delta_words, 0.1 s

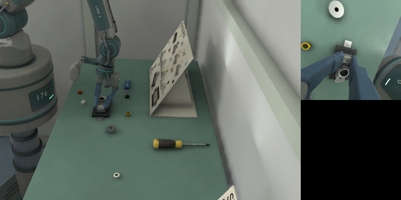R -188 730 1128, -22 97 -5, -97 -22 3, 21. Camera 1601, 1 53 85, 100 -3 0

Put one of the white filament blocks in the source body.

R right 1 down 1 near 2 tipaway 3 tipleft 2 close 9
